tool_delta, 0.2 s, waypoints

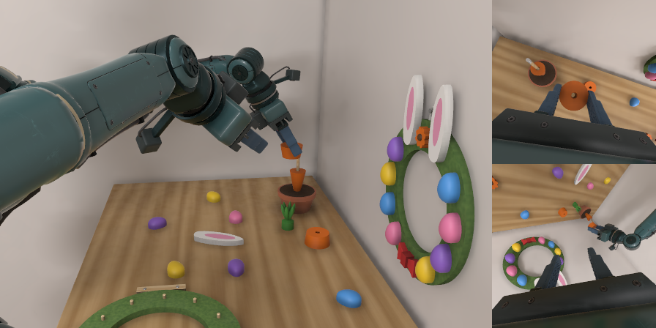R -2 184 656, 42 54 73, -65 -39 65, 51. L 102 312 999, 49 87 10, 21 -1 -98, 48. Base. Camera 1317, 0 33 94, 100 0 0

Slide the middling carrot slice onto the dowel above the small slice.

R500500501500500501500 L508414493504500493495 B500500500
